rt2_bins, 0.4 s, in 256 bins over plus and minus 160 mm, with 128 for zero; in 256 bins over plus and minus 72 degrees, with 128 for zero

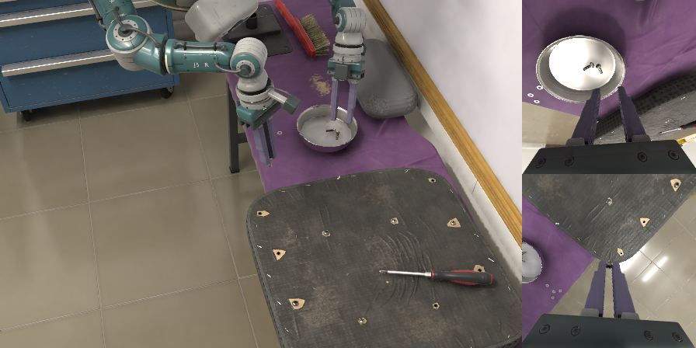R 393 60 218, 14 13 -98, 58 -82 -3, 10. L 194 300 86, 43 -15 -89, 60 78 16, 28. Camera 1253 -187 1170, -64 17 -75, 25 97 1

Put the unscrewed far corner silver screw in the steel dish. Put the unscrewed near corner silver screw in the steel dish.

0 92 159 93 144 113 142 254 169 151 166 131 129 142 166
